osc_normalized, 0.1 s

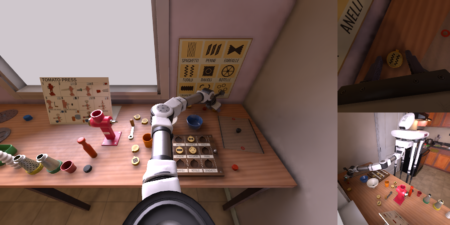R 926 -343 27, 34 -53 -78, -84 -54 -1, 55. Base. Head 0 43. Camera 253 0 610, 73 0 -68, 0 -100 0

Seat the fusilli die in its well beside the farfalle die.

[0.000, 0.000, 0.000, 0.000, 0.000, 0.000, 0.45, 0.000, 0.000, 0.000, 0.000, 0.000]
